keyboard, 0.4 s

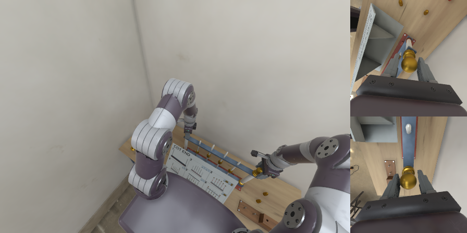R 462 702 206, 0 100 0, 38 1 93, 47. L 85 701 452, 1 100 0, 19 0 98, 47. Base. Camera 979, 0 76 65, 100 0 0

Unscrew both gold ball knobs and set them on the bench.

R> a1 e48 L> d1 e48
